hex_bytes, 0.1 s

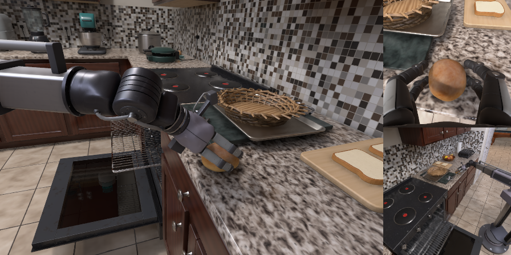R 85 267 426, 68 64 37, 48 0 -87, 69, tips 18 -44 147, 18 41 147, -18 44 147, -18 -44 147. Camera 658, 2 44 90, 100 -5 0

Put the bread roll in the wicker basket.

80D8007F380080080072F800800800800800800800800800800800800
